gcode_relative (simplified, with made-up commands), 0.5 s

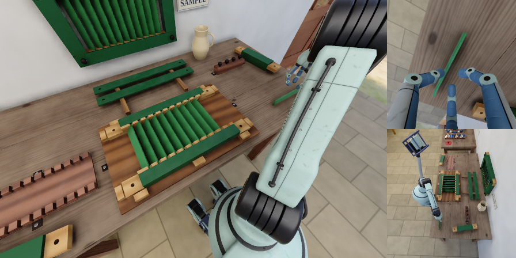R 192 -539 82, 0 4 -100, 99 -16 -1, 31, tips 0 -24 147, 20 12 146, -20 12 146. Base. Head -37 56. Camera 34 168 517, 45 -33 -83, -60 -80 0

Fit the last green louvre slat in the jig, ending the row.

G91 G1 X-4.5 Y-12.6 Z-11.3 A-1.4 B0.0 C2.8 S31.3
